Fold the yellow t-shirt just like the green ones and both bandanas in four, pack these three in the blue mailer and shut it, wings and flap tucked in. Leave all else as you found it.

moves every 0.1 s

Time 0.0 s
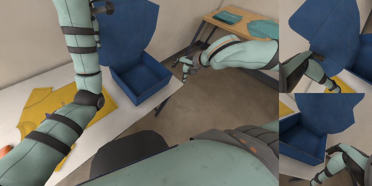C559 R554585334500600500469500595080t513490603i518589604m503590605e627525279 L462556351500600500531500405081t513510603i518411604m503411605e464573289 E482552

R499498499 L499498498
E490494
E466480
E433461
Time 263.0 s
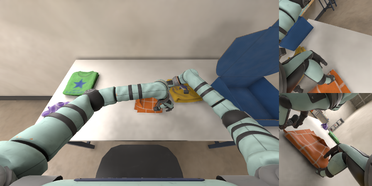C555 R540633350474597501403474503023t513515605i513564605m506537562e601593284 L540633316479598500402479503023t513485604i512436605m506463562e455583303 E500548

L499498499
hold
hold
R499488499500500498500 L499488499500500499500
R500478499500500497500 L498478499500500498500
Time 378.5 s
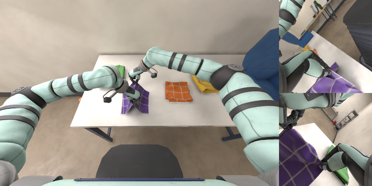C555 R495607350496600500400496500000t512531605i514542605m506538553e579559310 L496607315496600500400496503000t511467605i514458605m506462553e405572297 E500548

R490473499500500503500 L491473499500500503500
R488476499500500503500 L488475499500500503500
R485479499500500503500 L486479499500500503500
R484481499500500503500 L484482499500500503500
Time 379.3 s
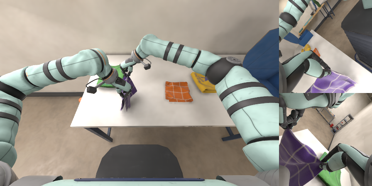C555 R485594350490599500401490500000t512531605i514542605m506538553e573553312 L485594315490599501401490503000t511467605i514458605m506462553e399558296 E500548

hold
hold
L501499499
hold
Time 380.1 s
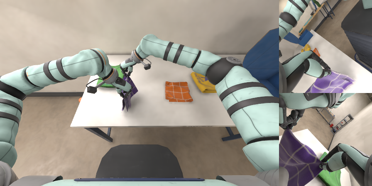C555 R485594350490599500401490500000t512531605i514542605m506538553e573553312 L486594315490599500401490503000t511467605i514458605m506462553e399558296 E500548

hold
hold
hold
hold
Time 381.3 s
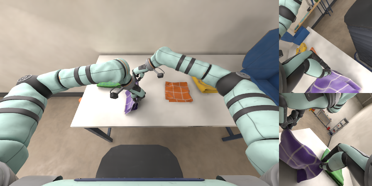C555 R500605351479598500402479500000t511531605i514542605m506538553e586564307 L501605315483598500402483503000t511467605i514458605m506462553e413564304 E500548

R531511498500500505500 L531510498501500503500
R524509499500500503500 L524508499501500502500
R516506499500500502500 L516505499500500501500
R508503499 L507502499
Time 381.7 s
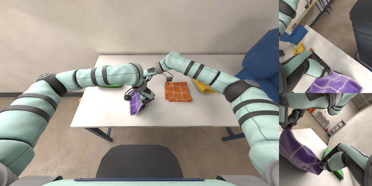C555 R509609351474597500403474500000t511531605i514542605m506538553e594568302 L510609315479598500402479503000t511467605i514458605m506462553e424566308 E500548

L501499498501500500500
hold
L499499499
hold
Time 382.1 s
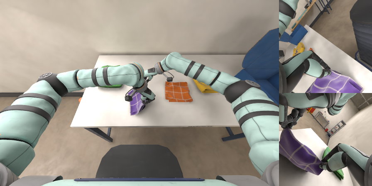C555 R510609351474597500403474500000t511531605i514542605m506538553e595569302 L511609315479598501402479503000t511467605i514458605m506462553e425566308 E500548

hold
R499498498
L499498500
hold
L499498499
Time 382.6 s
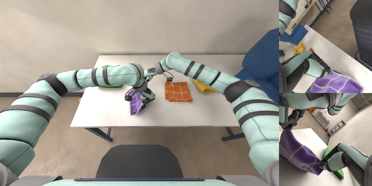C555 R509609350474597500403474500000t511531605i514542605m506538553e595569302 L510609315479598501402479503000t511467605i514458605m506462553e425566308 E500548

hold
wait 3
R505503499 L505503499
R511507499 L512507499
R519512499 L519513499
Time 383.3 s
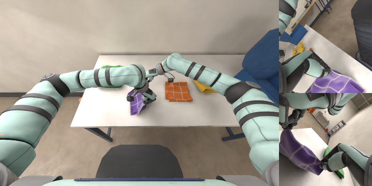C555 R512611350474597500403474500000t511531605i514542605m506538553e597570301 L513611315479598501402479503000t511467605i514458605m506462553e428567308 E500548

R525517499 L525518498
R527520499 L527520498
R526521499 L526520499
R525522499 L525522499
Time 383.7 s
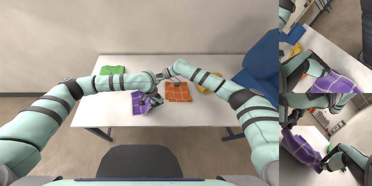C555 R523620351474597500403474500000t511531605i514542605m506538553e601575296 L524620315479598500402479503000t511467605i514458605m506462553e438573308 E500548

R523523499 L524523498
R523524498 L523523498
R522523498e502509494 L522523499
R516517499e500506497 L516518499
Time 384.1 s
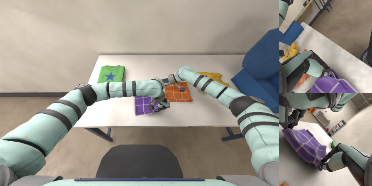C555 R534631350474597500403474500000t511531605i514542605m506538553e604580292 L535631316479598500402479503000t509466604i515460604m506462553e450579305 E500548

R510511499e499505498 L511512498
R504505499 L505506499
hold
R499499499
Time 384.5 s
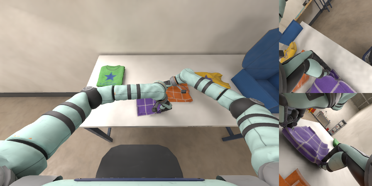C555 R536635351474597500403474500000t511531605i514542605m506538553e604581291 L538635315479598501402479503000t507465604i515462604m506462553e453581304 E500548

Lt508479491
hold
hold
R500498499t504521491i504480490m500500501 L500498499t507483493i503515492m500500501
R501498499t502507496i501496497m500499504 L501498499t506497498i500500499m500501504
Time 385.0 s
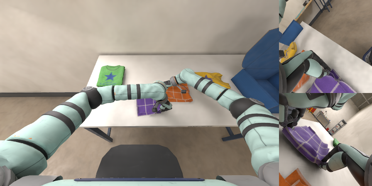C555 R537635351474597500403474500000t511531605i514542605m506538553e604581291 L538635315479598501402479503000t507465603i515462604m506462553e453581304 E500548

R502497499t501491499i499514500m500499507 L502498499t506514501i498482502m500501507
R503497499t501485500i498522501m499501506 L503498499t506519501i498478501m500499506
R503497499t501483501i499522500m499500505 L503497499t506520501i498474500m500500505
R503497499t500490501i499511500m500500502 L503497499t501511500i499487500m500500502
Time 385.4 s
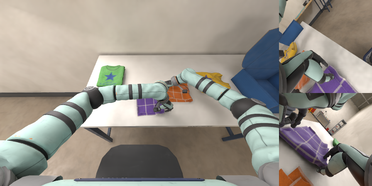C555 R538634351474597500403474500021t513517605i513563606m505537561e604581291 L540634315479598501402479503021t513483604i513438605m506463561e454581304 E500548

R503496499t500496500i500502499m500500501 L502496499t500504500i500495500m500500501
R502495499i500499500m500500502 L501495499m500500502
R501496499 L501496499t500499500i500501500
R500496499 L500497499
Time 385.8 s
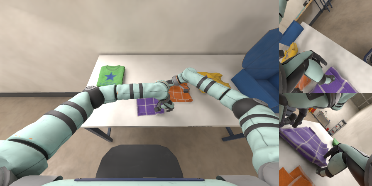C555 R540633351474597500403474500022t513515605i513563605m505537563e605580290 L541633316479598501402479503023t513485604i513436605m506463563e456580304 E500548

L500497499
hold
hold
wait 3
L498498498
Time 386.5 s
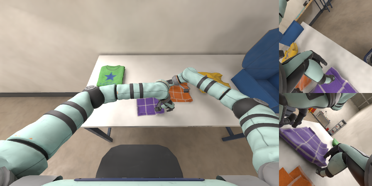C555 R540633351474597500403474500022t513515605i513563605m505537563e605580290 L541633315479598501402479503022t513484604i513437605m506463563e456580304 E500548

hold
hold
hold
R500488498500501499500 L498489499500500499500
R500478498500502497500 L498479499500500498500
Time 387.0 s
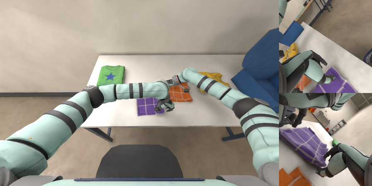C555 R540631351475597500403475501022t513515605i513563605m505537563e606579290 L540631315480598501402480503022t513484604i513437605m506463563e455579305 E500548

R501476498500503496500 L496474499500498497500
R501476498500505495500 L491474500500497496500
R503478495499506495500 L479475503500494495500
R506482493499507495500 L466477506500492495500
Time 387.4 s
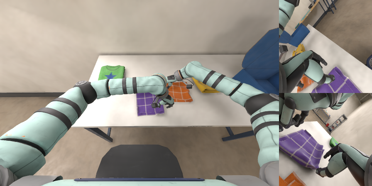C555 R541622350482598501402482508022t513515605i513563605m505537563e611571290 L536620316486599500401486497022t513484604i513437605m506463563e447575307 E500548

R507485491499507495500 L455481507500491495500e451501498
R508487490499507495500 L449484509500491495500
R508489490499508495500e511482494 L450488509500491495500
R508489491499509495500 L453492509500490496500
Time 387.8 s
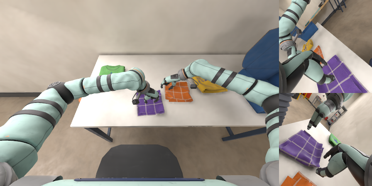C555 R545617346489599502402489518022t513515605i513563605m505537563e617563287 L519614319493600500401493486022t513484604i513437605m506463563e424575304 E500548

R508490492499510496500 L454494510500489498500
R508491492499510497500 L456495510500488499500
R508492493499510498500 L457495511500487499500
R508492493499511497500 L457496512500488499500
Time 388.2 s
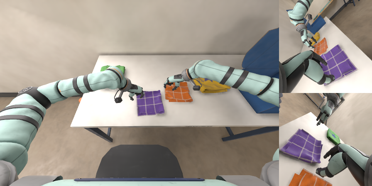C555 R549613343495600502406495535022t513515605i513563605m505537563e622557283 L497612325498600500406498466022t513484604i513437605m506463563e406573297 E500548

R508493494499510497500 L460497511500489499500
R507494495499509498500 L464498509500490499500
R505496495499507498500 L471498508500492499500
R504497496499505498500 L479498506501494499500
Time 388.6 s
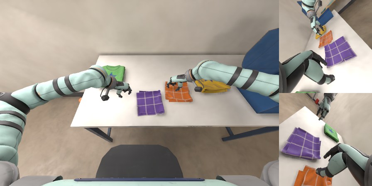C555 R553611341499600501412499548022t513515605i513563605m505537563e625553280 L481611330500600500412500452022t513484604i513437605m506463563e394570289 E500548

L489499503
R500498499500501500500 L496499500500499501500
R500499499
hold
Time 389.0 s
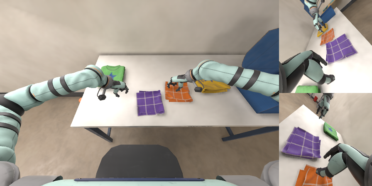C555 R553611341500600500413500550022t513515605i513563605m505537563e625552280 L478611330500600500414500450022t513484604i513437605m506463563e392570287 E500548

L500498499
hold
B501497500
B504490500
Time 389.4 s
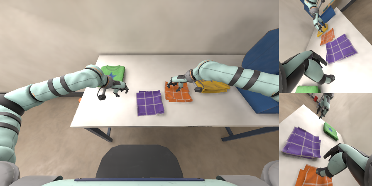C555 R554611341500600500413500550022t513515605i513563605m505537563e626552280 L478611331500600500414500450022t513484604i513437605m506463563e393570287 E500548

B509480500
B513470500
B516461499
B519453499
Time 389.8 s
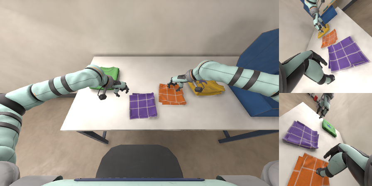C555 R554611341500600500413500550022t513515605i513563605m505537563e623552279 L479611331500600500414500450022t513484604i513437605m506463563e391570287 E500548

B522447500
B524443500
B525441499
B525441499
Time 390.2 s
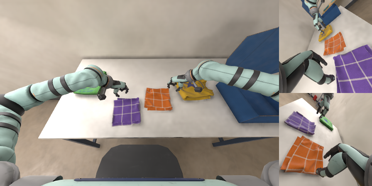C555 R553611341500600500413500550022t513515605i513563605m505537563e622552279 L478611331500600500414500450022t513484604i513437605m506463563e389570286 E500548

B524442500
B522446500
B520452499
B517459499
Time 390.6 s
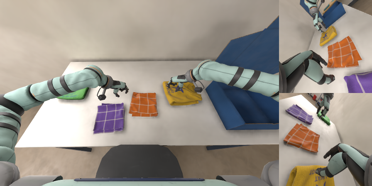C555 R553611341500600500413500550022t513515605i513563605m505537563e621552279 L478611330499600500414499450022t513484604i513437605m506463563e388569286 E500548

B513468500
B510477500
B505488500
hold
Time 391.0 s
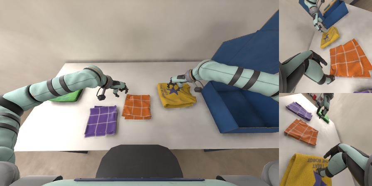C555 R552611340500600500413500550022t513515605i513563605m505537563e623552279 L477611330499600500414499450022t513484604i513437605m506463563e390569286 E500548

hold
hold
hold
hold
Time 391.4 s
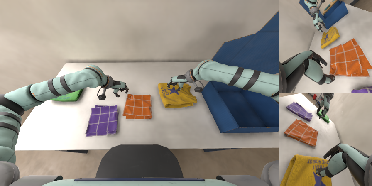C555 R554611341500600500413500550022t513515605i513563605m505537563e625552280 L478611331500600500414500450022t513484604i513437605m506463563e392570288 E500548

hold
hold
hold
hold
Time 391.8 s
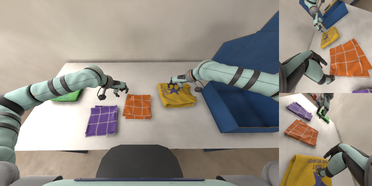C555 R553611341500600500413500550022t513515605i513563605m505537563e625552280 L478611330500600500414500450022t513484604i513437605m506463563e392570287 E500548

hold
Lt500501500i500499500
Lt500506501i501493501m499500509
Lt500515501i503484501m498489528
Lt500522499i504478499m498463539
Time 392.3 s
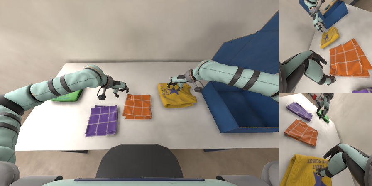C555 R553611341500600500413500550022t513515605i513563605m505537563e625552280 L478611330500600500414500450027t513488605i513432606m505464569e392570287 E500548

Lt500520498i504484499m499451531
Li503490498m500460513
Lm500481501
Lm500492499
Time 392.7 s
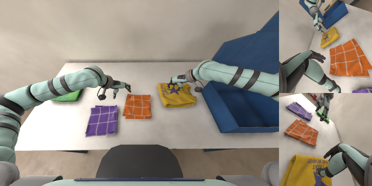C555 R553611341500600500413500550022t513515605i513563605m505537563e625552280 L478611330500600500414500450081t513510603i518412604m503414605e392570287 E500548

Lm500496500
Ri500501500
Rt500496501i500506501m500500506
Rt500487501i501514501m499506523
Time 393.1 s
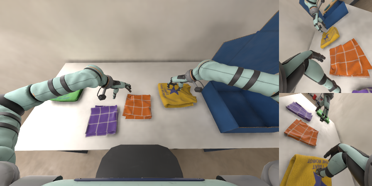C555 R553611341500600500413500550027t513513605i513567606m505536567e625552280 L478611330500600500414500450081t513511603i518411604m503410605e392570287 E500548

Rt500479499i504521499m498529538
Rt500479498i505519498m499548534
Rm500539519
Rm500525503
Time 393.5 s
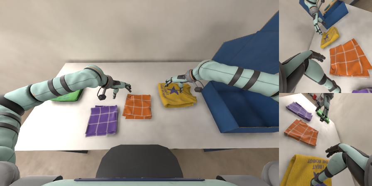C555 R553611341500600500413500550080t512491604i518589604m504580606e625552280 L478611330500600500414500450081t513511603i518411604m503410605e392570287 E500548

Rm500513500
Rm500508499
Rt500506501i500498501m500497500 L501499499t500498501i500505501m500502500
R498498502500498500500t500512501i500492501m500489499 L507499499500501500500t500493501i500512501m500508500
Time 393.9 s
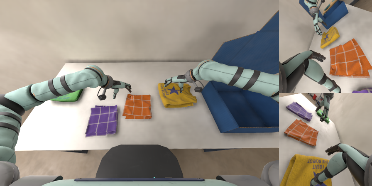C555 R553611341500600500413500549080t513493604i518588605m504586605e625552280 L479611331500600500414500450081t513510604i518414605m503412605e392570287 E500548

R497499505500497500500t500515501i500488501m500488500 L515498499500502499500t500489501i500515501m500512500
R496499508500495499500t500512500i500488500m500488500 L524499499501504499500t500488501i500513500m500512500
R495499510500494499500t500512500i500489500m500488500 L531499499501505499500i500511500m500512500
R495500511500493500500t500506500i500489500m500495500 L535499500501505499500t500494499i500505500m500512500
